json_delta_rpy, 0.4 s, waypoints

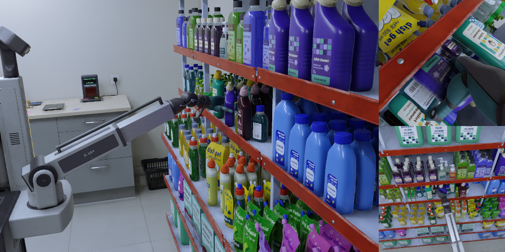R 930 109 399, 85 -49 -20, 45 87 -19, 93, tips 15 -20 116, 21 114 112, 4 117 116, -13 116 113, -29 111 91. Base. Camera 328 -1575 832, 21 94 -27, 97 -23 -4

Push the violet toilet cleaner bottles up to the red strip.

{"arm": {"position": {"x": -0.5, "y": 2.9, "z": -0.2}, "rotation": {"roll": 0.0, "pitch": 0.0, "yaw": -0.2}, "thumb": {"thumb_x": 0.2, "thumb_y": -0.1, "thumb_z": 0.0}, "index": {"index_x": 0.0, "index_y": 0.1, "index_z": -0.1}, "middle": {"middle_x": -1.0, "middle_y": -4.6, "middle_z": 2.2}, "ring": {"ring_x": -0.1, "ring_y": 0.0, "ring_z": 0.0}, "little": {"little_x": 0.1, "little_y": -0.3, "little_z": 0.5}}, "base": {"forward": -0.1, "left": 0.1, "turn_left": 0.0}}
